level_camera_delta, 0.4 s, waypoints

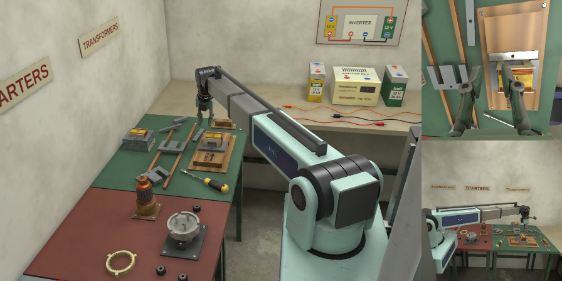R -46 755 1423, -5 97 22, 96 10 -24, 30. Base. Camera 890, -2 51 86, 100 3 0

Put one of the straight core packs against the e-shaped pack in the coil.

R477581643475507497500 B500500500
